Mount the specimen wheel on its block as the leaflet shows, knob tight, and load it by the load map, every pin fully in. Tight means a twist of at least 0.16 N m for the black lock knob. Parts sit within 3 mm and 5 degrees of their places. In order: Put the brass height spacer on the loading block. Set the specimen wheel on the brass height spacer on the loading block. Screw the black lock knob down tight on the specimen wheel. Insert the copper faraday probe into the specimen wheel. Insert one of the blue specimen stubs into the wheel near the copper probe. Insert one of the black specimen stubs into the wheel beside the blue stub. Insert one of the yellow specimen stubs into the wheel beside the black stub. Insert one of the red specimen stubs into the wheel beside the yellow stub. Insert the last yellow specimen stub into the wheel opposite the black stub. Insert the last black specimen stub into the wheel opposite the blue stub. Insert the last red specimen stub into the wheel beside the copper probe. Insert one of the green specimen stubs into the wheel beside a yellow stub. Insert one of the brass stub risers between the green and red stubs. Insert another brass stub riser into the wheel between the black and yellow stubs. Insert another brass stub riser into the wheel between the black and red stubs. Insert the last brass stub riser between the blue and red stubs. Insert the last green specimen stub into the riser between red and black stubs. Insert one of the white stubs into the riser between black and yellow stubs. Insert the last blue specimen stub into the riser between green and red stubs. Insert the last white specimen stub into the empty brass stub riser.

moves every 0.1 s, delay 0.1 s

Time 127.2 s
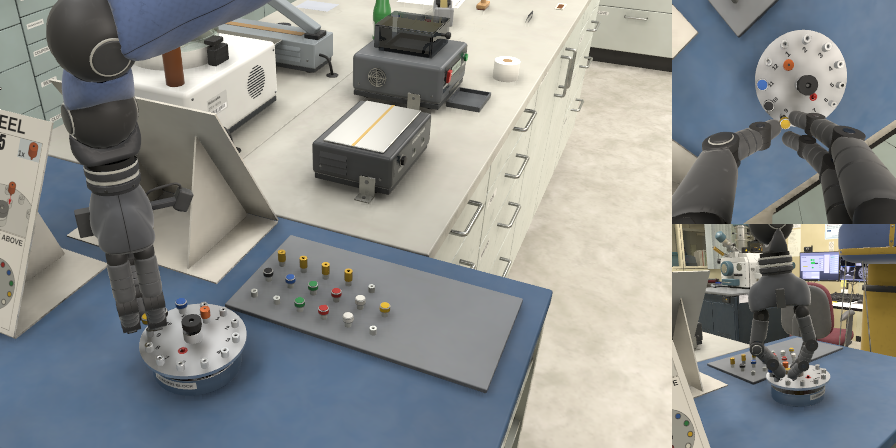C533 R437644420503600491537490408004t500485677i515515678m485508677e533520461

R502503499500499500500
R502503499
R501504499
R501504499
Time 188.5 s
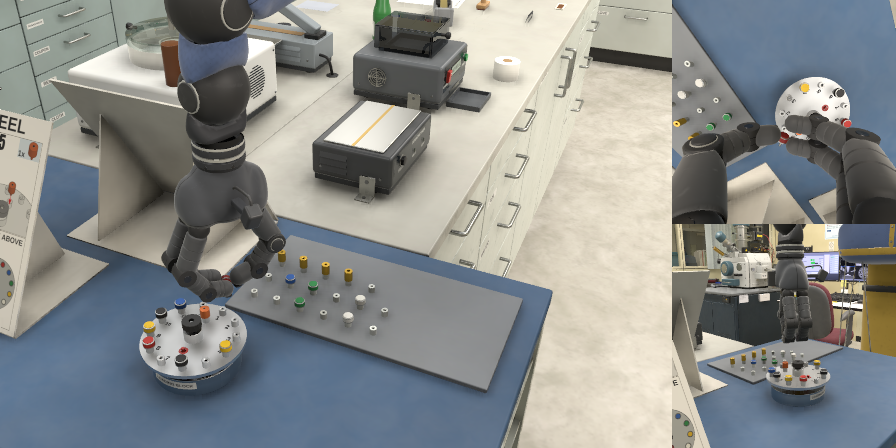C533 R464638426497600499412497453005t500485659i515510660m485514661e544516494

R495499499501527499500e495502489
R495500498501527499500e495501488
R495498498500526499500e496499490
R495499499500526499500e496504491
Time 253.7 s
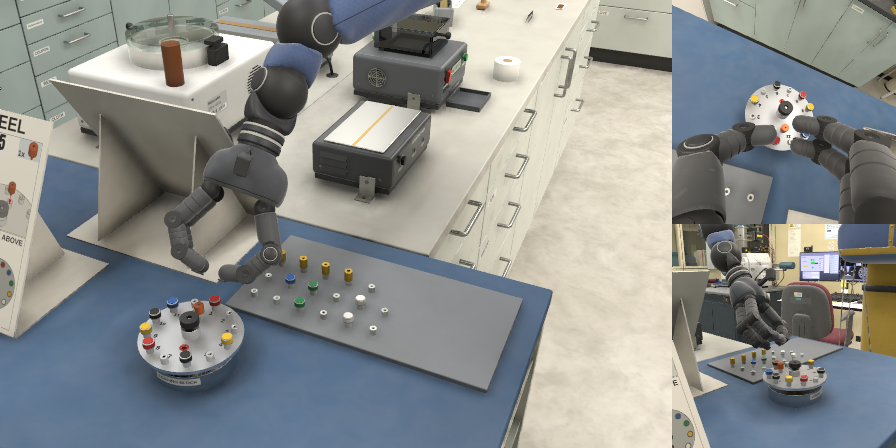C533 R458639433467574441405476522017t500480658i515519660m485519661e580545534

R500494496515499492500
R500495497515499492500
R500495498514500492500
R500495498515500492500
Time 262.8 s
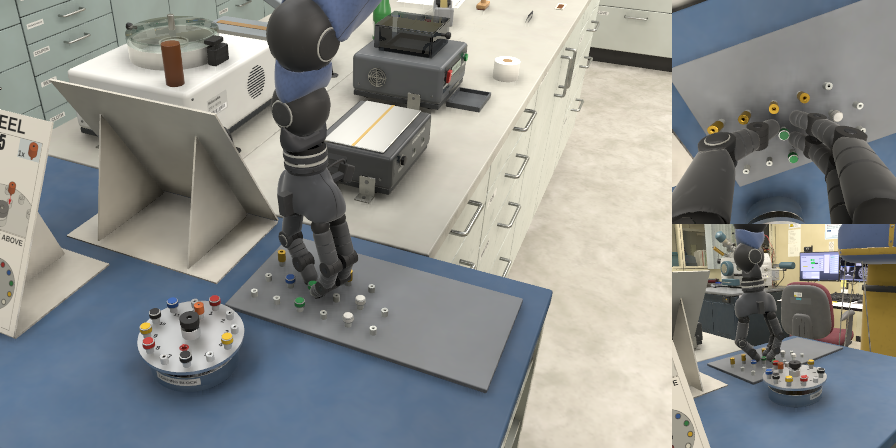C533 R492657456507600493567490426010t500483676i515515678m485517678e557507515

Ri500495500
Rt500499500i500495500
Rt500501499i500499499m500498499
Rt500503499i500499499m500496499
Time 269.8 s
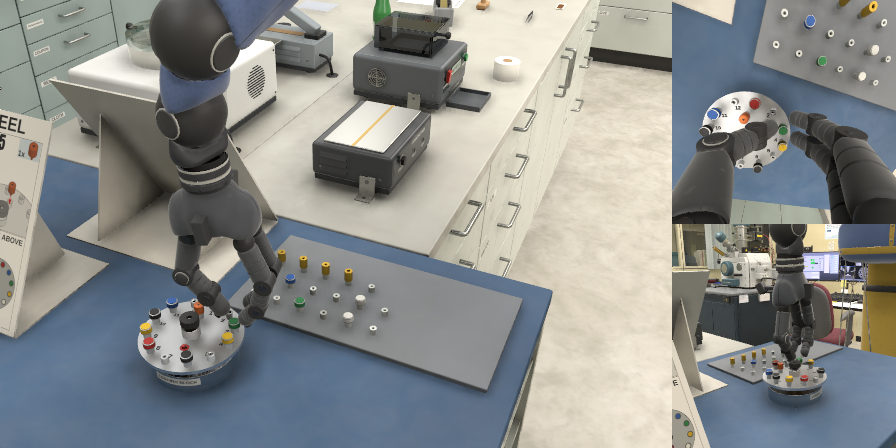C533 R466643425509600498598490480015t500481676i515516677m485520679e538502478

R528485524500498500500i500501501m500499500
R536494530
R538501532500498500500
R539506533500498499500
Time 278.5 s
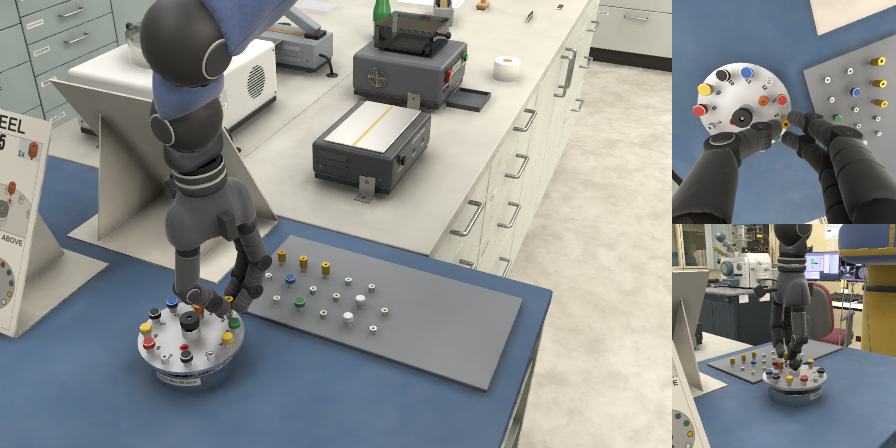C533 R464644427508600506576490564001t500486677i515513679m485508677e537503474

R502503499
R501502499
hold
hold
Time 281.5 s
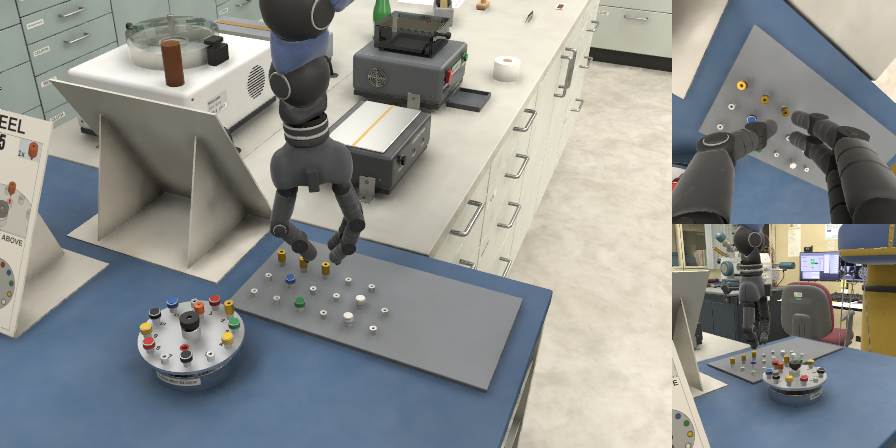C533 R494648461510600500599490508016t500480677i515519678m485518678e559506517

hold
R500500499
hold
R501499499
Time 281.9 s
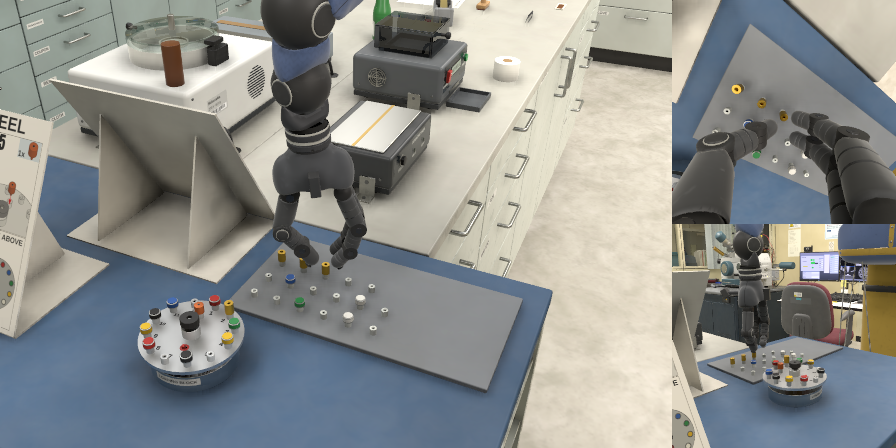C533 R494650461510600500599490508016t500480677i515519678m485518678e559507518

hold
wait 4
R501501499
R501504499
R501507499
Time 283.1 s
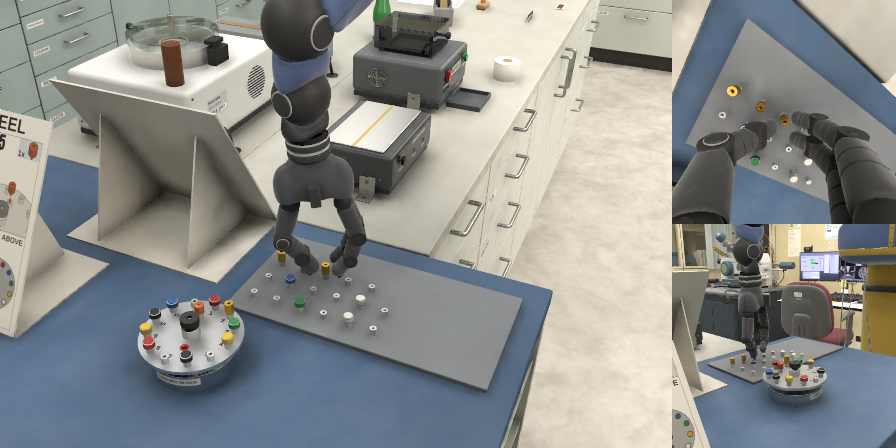C533 R494654462510599500599490508016t500480677i515519678m485518678e559510517

hold
hold
R501499499
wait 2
Rt500505500i500496500m500495500
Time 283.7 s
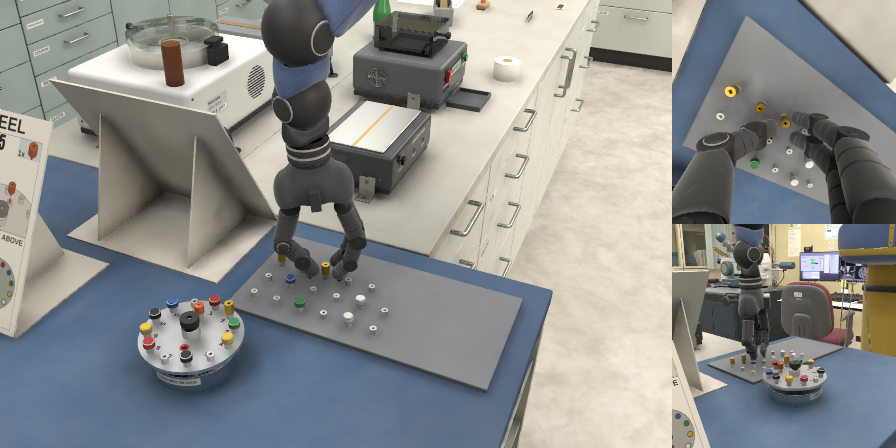C533 R494655461510600500599490508016t500480677i515519678m485518678e559511517

Rt500506500i500495500
Rt500506500m500494500
Rt500506500i500495500m500494500
Rt500506500i500495500m500494500
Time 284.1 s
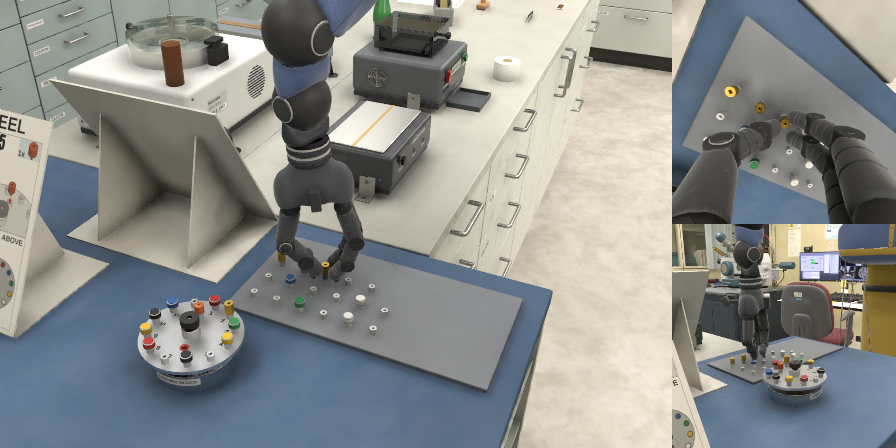C533 R494655461510600500599490508006t500486677i515515678m485513678e559511517

Rt500502500i500499500m500498500
Rt500503498i500497498m500499499
Rt500504498i500496498m500499499
Rt500506498i500494498m500497499
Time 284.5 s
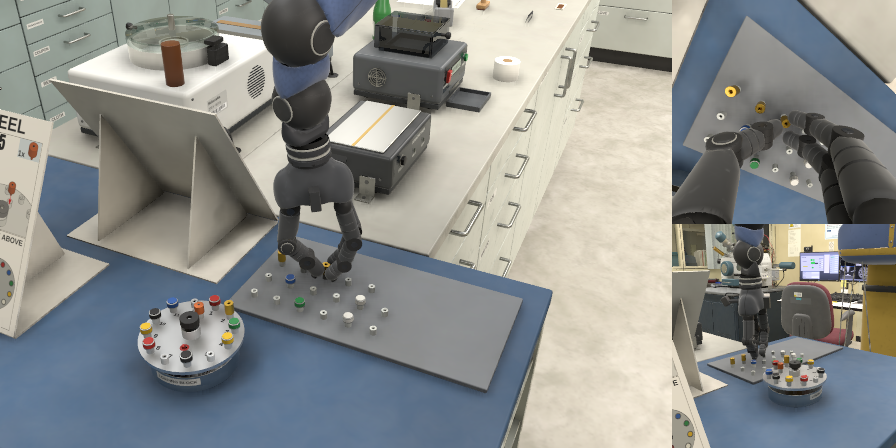C533 R494655461510600500599490508002t500488677i515514679m485509678e559511517

Rt500505498
hold
hold
R501495499
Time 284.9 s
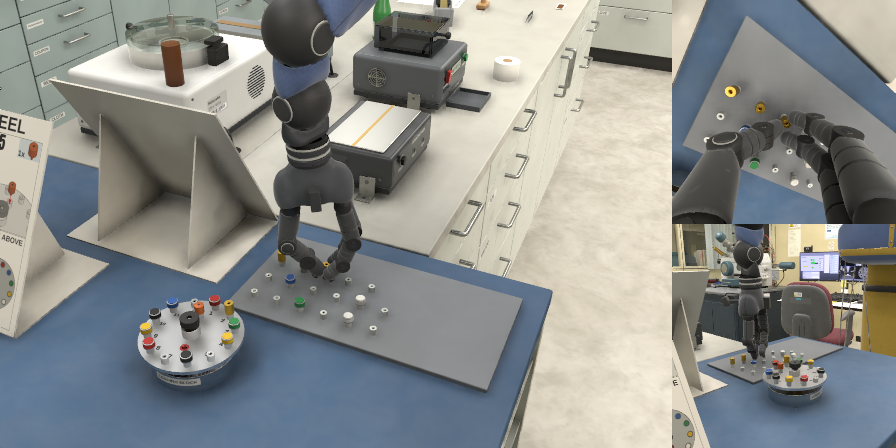C533 R494655461510600500599490508000t500489677i515515679m485506677e559511517

R501490499
R501484499
R499480497500502500500
R493476489500506500500
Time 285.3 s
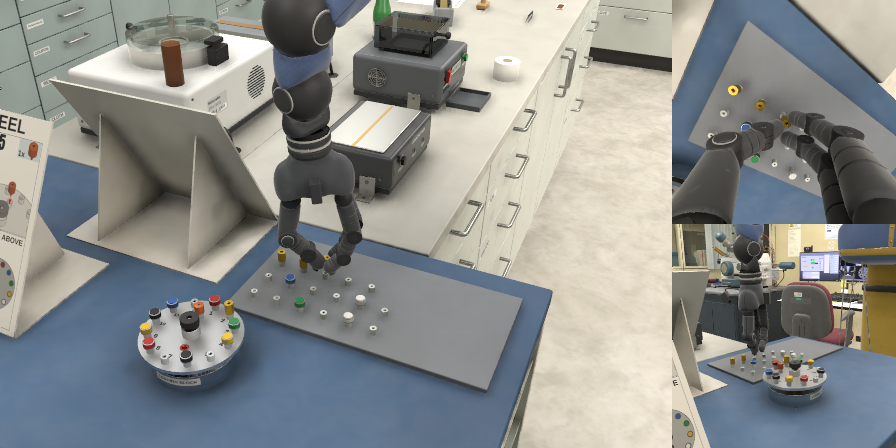C533 R494651462510600500599490508000t500489677i515515679m485506677e559509518

R487475479500511500500
R480478469501516500500e484497478
R474481462501519500500e480502472
R472483458500521500500e479505469
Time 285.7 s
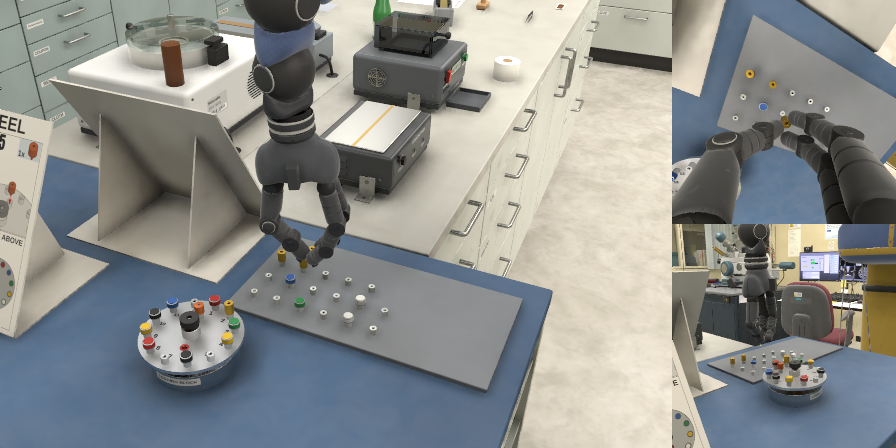C533 R488642452509600499599491489000t500489677i515515679m485506677e557506514

R472485458500522500500
R472487458500523500500
R474492458500523500500
R473493458500523500500
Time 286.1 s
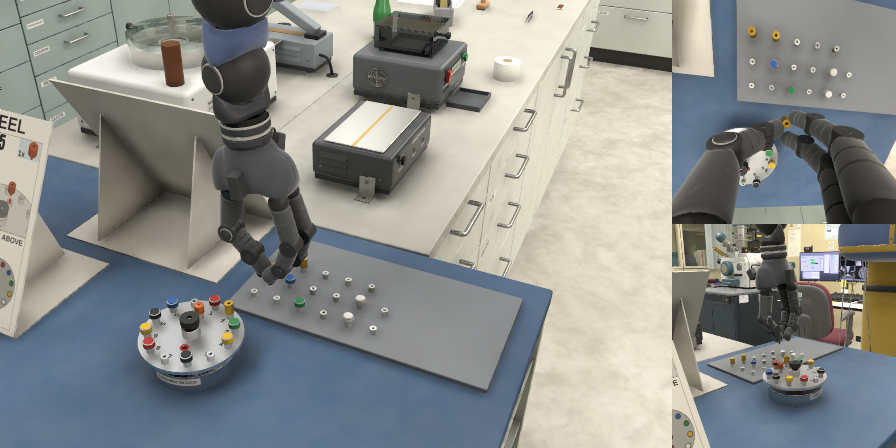C533 R474636433509599495588490454000t500489677i515515679m485506677e546509498

R472495457500523501500
R472498456501522501500
R473501458501520501500
R478508465500516501500
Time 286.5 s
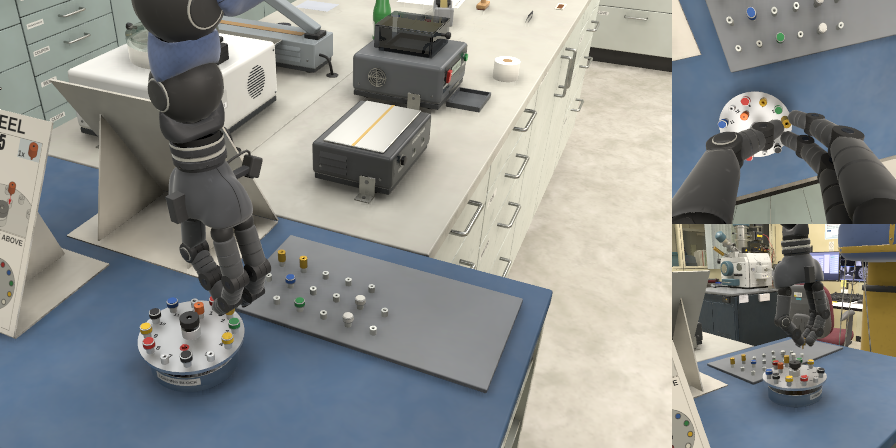C533 R463635417508599493571490431000t500489677i515515679m485506677e541514486

R486514477500511501500
R494514489
R498510496e496506491
R501506500500500501500
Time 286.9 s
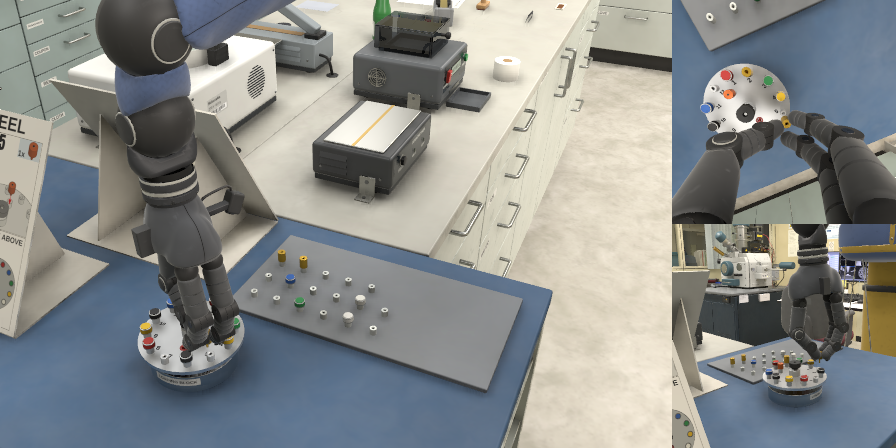C533 R458641409506599492562490422000t500489677i515515679m485506677e537520475

hold
hold
hold
hold
hold
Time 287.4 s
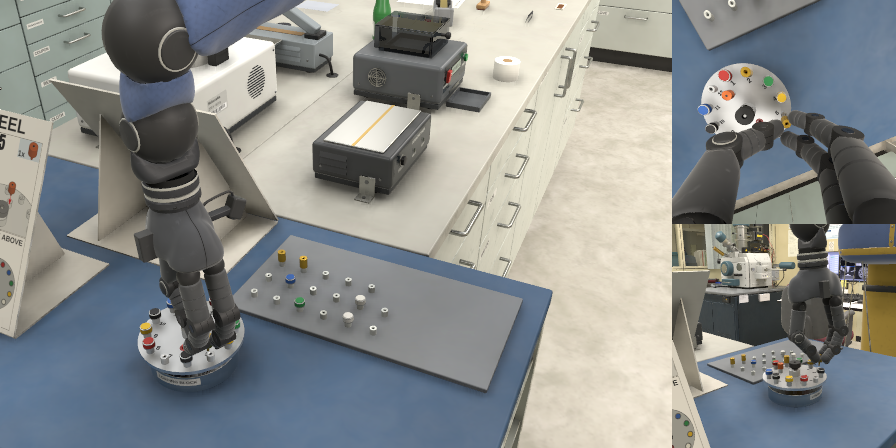C533 R458642409506600492562490422000t500489677i515515679m485506677e537520475

hold
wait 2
R501500499t500503499i500493498
R502501500
R502502500
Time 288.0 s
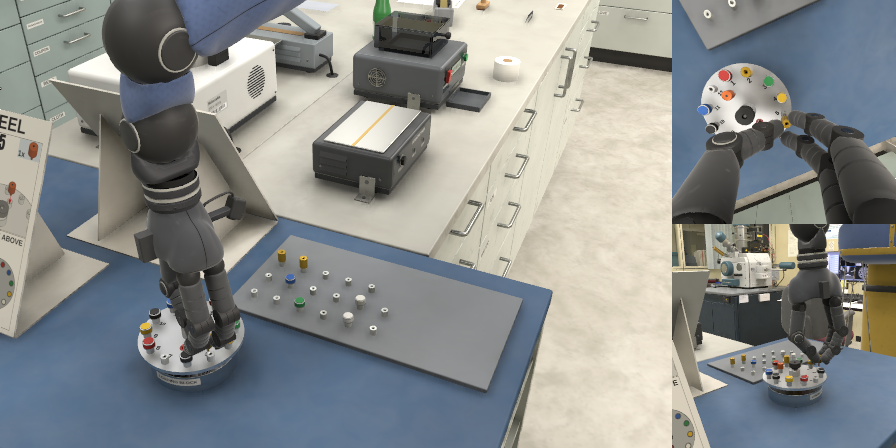C533 R458642409506600492562490422000t500488677i515514679m485506677e537520475

R501502499
R501503498
R501503498
R501504499
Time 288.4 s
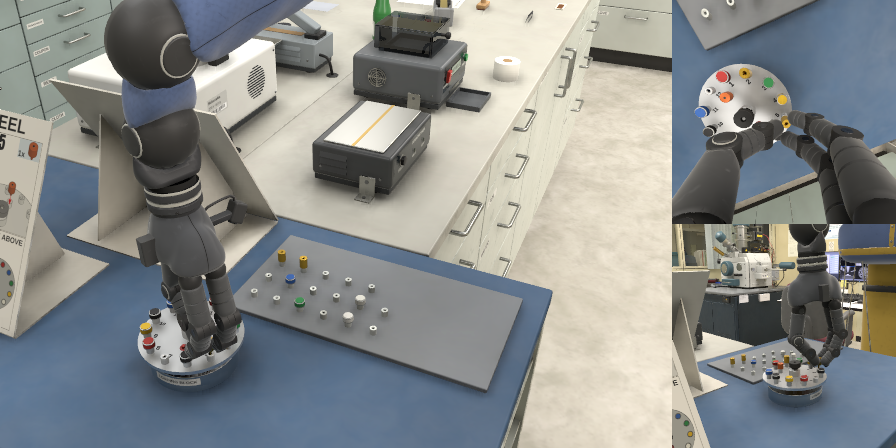C533 R458644409506600492562490422000t500488677i515514679m485506677e537521475

R501504499
R501503499
R501502499
hold
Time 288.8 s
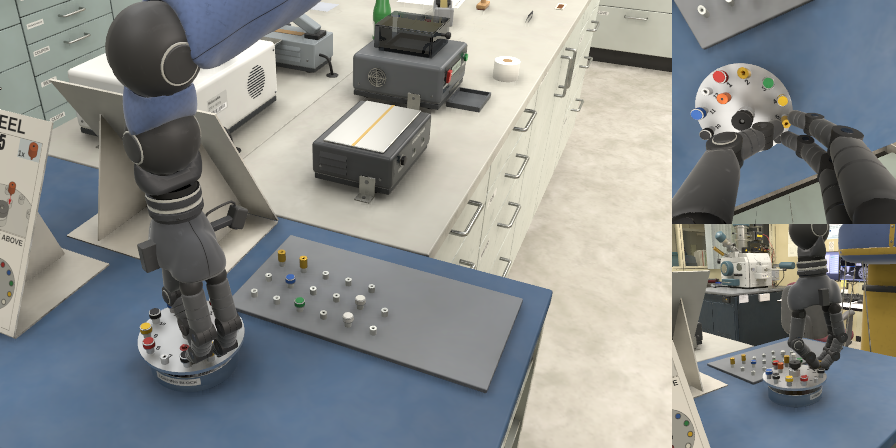C533 R458646409506600492562490422000t500488677i515514679m485506677e537522474

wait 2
Rt500502499i500497499
Rt500499500i500499500
Rt500498500i500502500m500502500
Rt500497500i500503500m500503500
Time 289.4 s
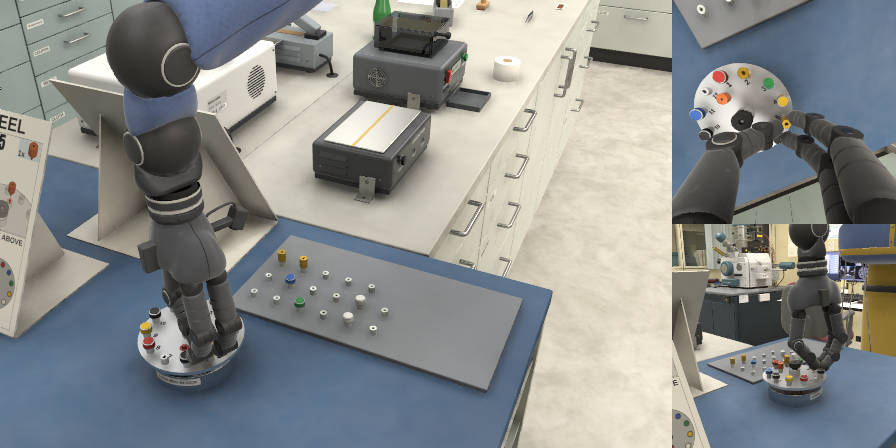C533 R458646409506600492562490422000t500488677i515515679m485506677e537523474

Rt500496500i500504500m500505500
Rt500494500i500506500m500510501
Ri500502500
Ri500500499
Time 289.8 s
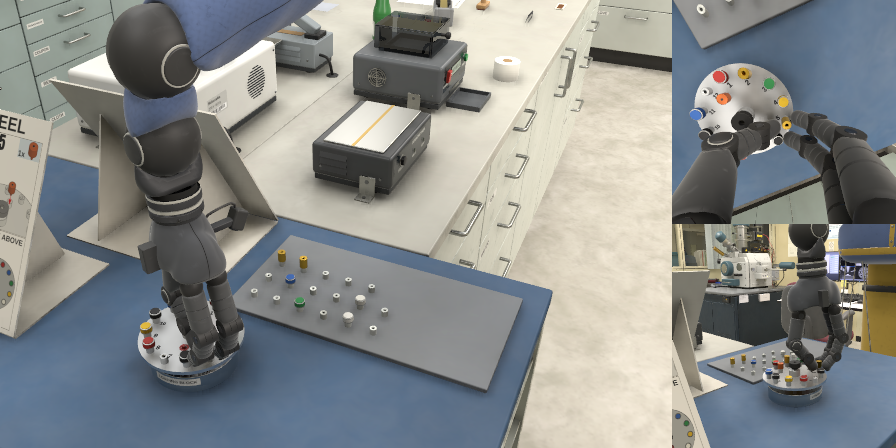C533 R458646409506600492562490422010t500483677i515519679m485512677e537523474

hold
Rm500501500
R500496499
R500492499500501500500t500500499
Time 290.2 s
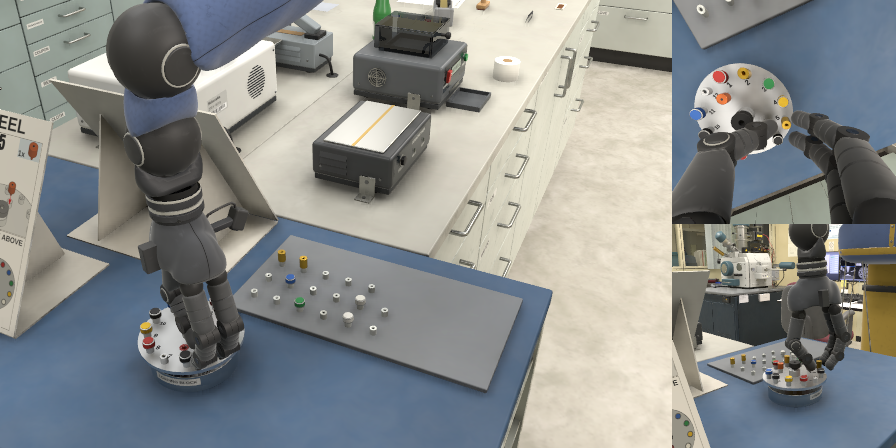C533 R458646409506600492562490422016t500480677i515519678m485518678e537523474

R502486501500503500500
R505482506500505500500
R509482518500509500500e506485520
R515487532500512500500e511482532
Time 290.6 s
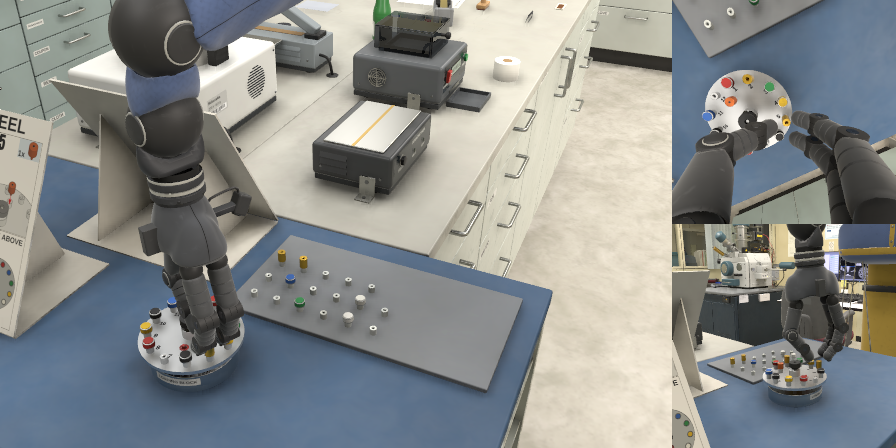C533 R459640411505600492557490419016t500480676i515519678m485518678e538520478

R519492543500515500500e516490542
R522497546500517499500
R522500548500518499500
R522502547500518499500
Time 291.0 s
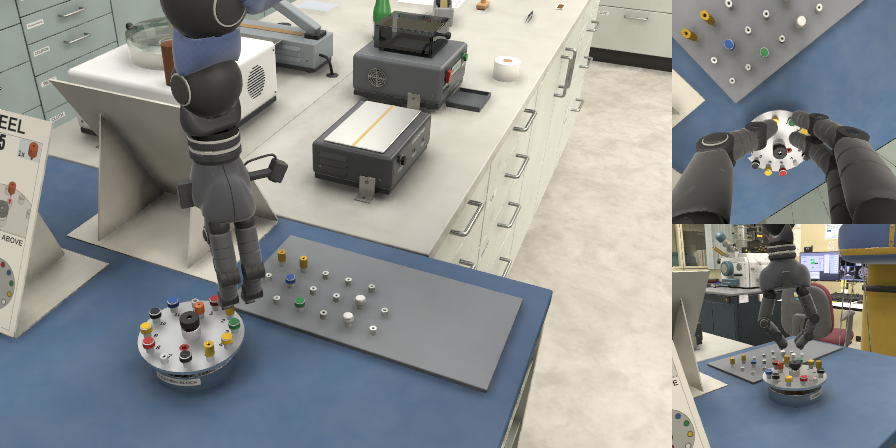C533 R467638429503600491537491408016t500480676i515519678m485518678e545515495

R522503547500519500500
R523505547500519500500e527508541
R522507547500518500500e528508538
R522510546500517499500e528509534
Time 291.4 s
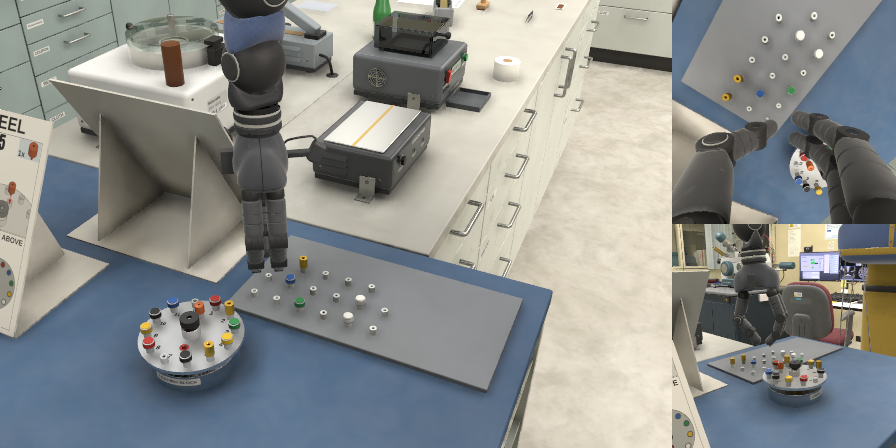C533 R476640450500600490511490401016t500480676i515519678m485518678e557518515

R520513541500514499500
R516515533500511500500
R511516522500507500500
R506513511
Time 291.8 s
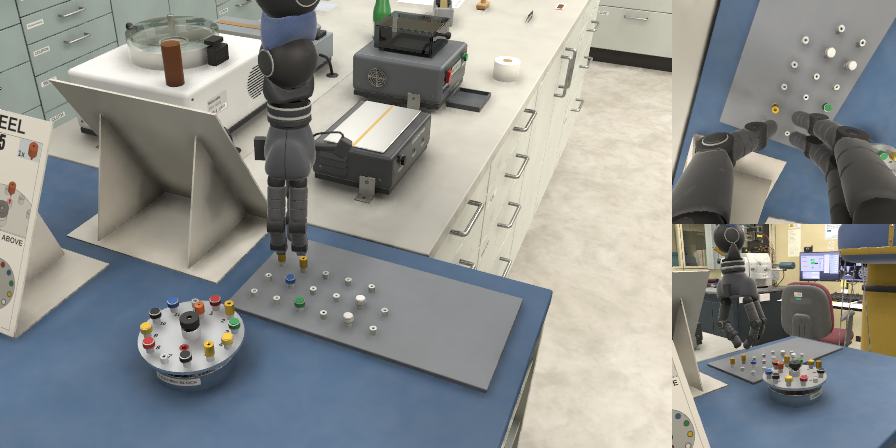C533 R483646467499599490491490401016t500480676i515519678m485518678e569522528

R502507502
R500503499501500500500
hold
hold
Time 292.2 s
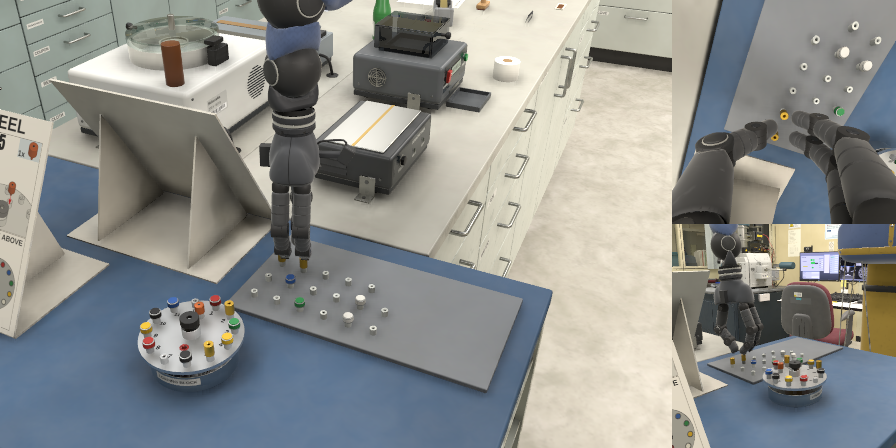C533 R484650468499600490490490401016t500480676i515519678m485518678e571524530

hold
hold
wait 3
R502501498
R503504498
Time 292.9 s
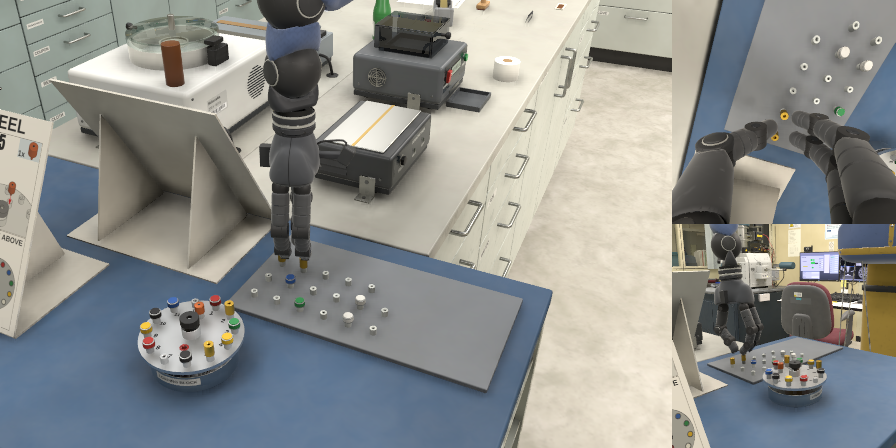C533 R484650468499600490490490401016t500480676i515519678m485518678e570524529

R503507498
R502508499
R501508499
R501505499
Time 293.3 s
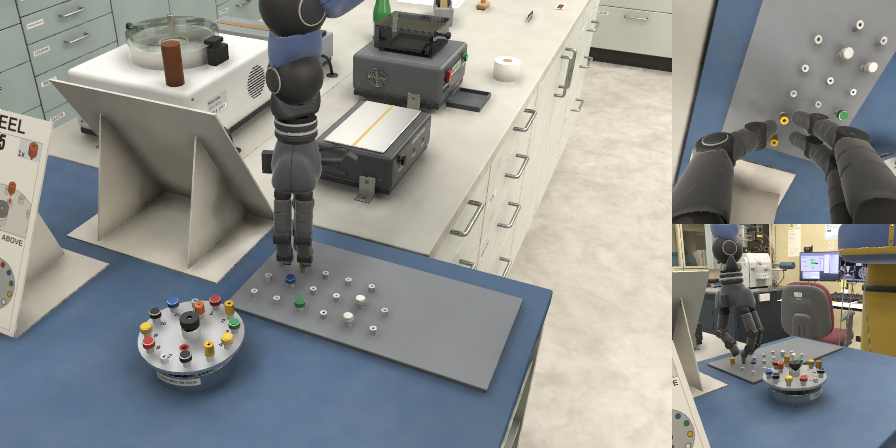C533 R484653468499600490490490401016t500480676i515519678m485518678e571526529

R501502498
R501500498
hold
R500499499
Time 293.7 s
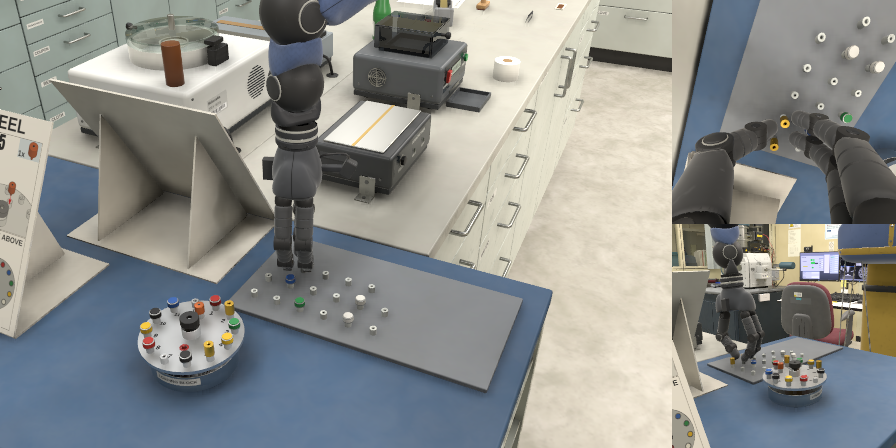C533 R485655468499600490490490401016t500480676i515519678m485518678e570528529

hold
hold
Rt500503500i500496500m500496500
Rt500504500i500495500m500495500
Rt500504500i500495500m500495500
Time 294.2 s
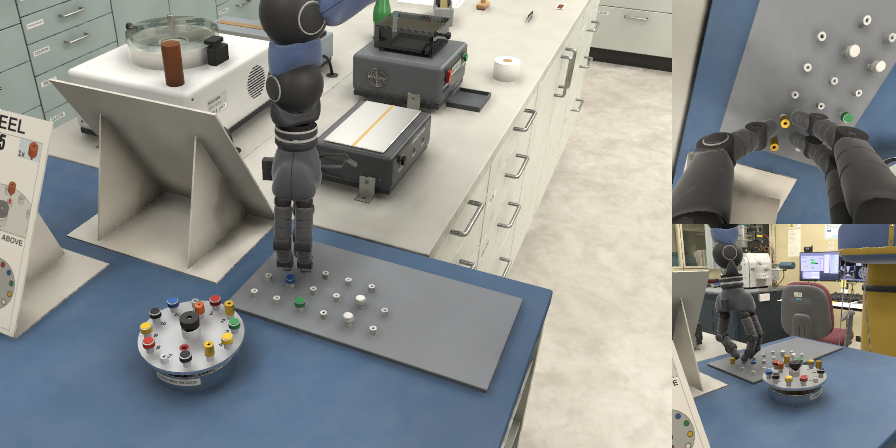C533 R484655468499600490490490401013t500482676i515517678m485516678e570528529

Rt500504500i500495500m500495500
Rt500504500i500495500m500495500
Rt500499500i500499500m500495500
Rt500501500i500498499m500499500
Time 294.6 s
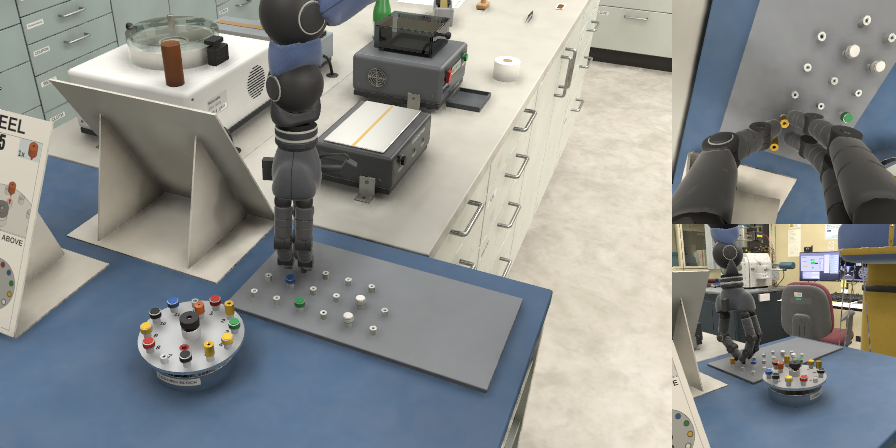C533 R484655468499600490490490401004t500485677i515513679m485510678e570528529

Rt500503499i500496498m500499499
Ri500497499
Rt500504499i500496499m500499499
hold
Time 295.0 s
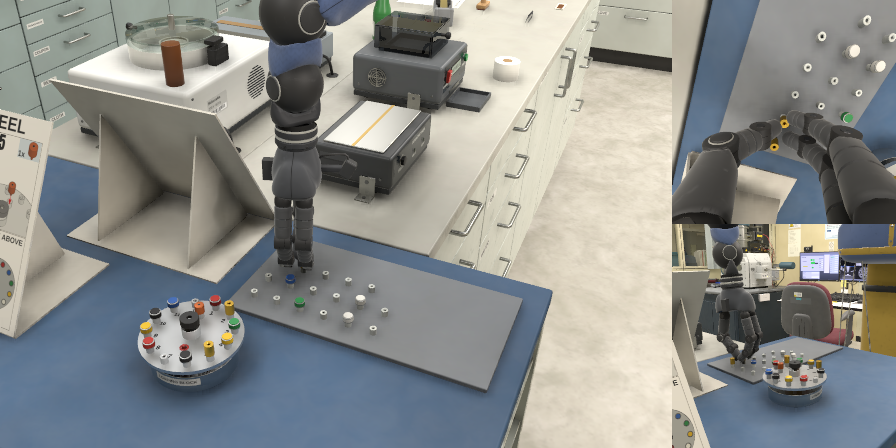C533 R484655468499600490490490401002t500486676i515513678m485508677e570528529

hold
R501494499i500495498
R501489499
R501483499e499489501
